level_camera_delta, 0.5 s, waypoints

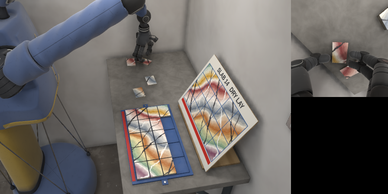R -19 937 1407, -1 100 0, -52 0 -86, 49, tips 0 -36 159, 15 35 160, -15 35 160. Base. Camera 1810, -1 66 75, 100 1 0

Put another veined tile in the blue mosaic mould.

R501524499500499499501t500500500i500500500m500500501 B500500500
